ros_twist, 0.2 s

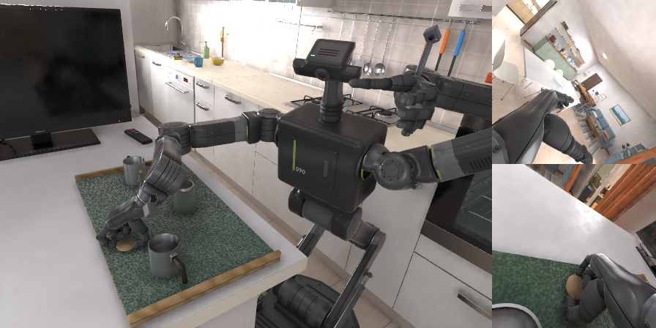R 631 -167 9, 0 1 -100, 75 -66 -1, 24, tips 17 20 106, 16 75 108, 6 43 65, -10 41 58, -22 40 53. L 375 251 443, 91 -42 4, -42 -90 4, 96, tips 15 12 123, 21 -106 124, 4 -106 125, -13 -107 122, -28 -104 102. Base. Camera 895 447 561, -66 -60 -45, -69 72 6

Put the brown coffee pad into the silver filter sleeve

right_twist: {linear: {x: 0.001, y: -0.001, z: 0.093}, angular: {x: -0.01, y: -0.02, z: 0.13}}
right_gripper: {position: 0.009}
right_thumb: {thumb_x: 0.000, thumb_y: 0.000, thumb_z: 0.000}
right_index: {index_x: 0.002, index_y: -0.008, index_z: -0.001}
right_middle: {middle_x: 0.000, middle_y: 0.005, middle_z: -0.003}
right_ring: {ring_x: 0.000, ring_y: 0.005, ring_z: -0.003}
right_little: {little_x: 0.000, little_y: 0.000, little_z: 0.000}
left_twist: {linear: {x: 0.002, y: -0.001, z: -0.001}, angular: {x: 0.00, y: 0.00, z: 0.00}}
left_gripper: {position: 0.096}
left_thumb: {thumb_x: 0.000, thumb_y: 0.000, thumb_z: 0.000}
left_index: {index_x: 0.000, index_y: 0.000, index_z: 0.000}
left_middle: {middle_x: 0.000, middle_y: 0.000, middle_z: 0.000}
left_ring: {ring_x: 0.000, ring_y: 0.000, ring_z: 0.000}
left_little: {little_x: 0.000, little_y: 0.000, little_z: 0.000}
cmd_vel: {linear: {x: 0.000, y: 0.000}, angular: {z: 0.00}}
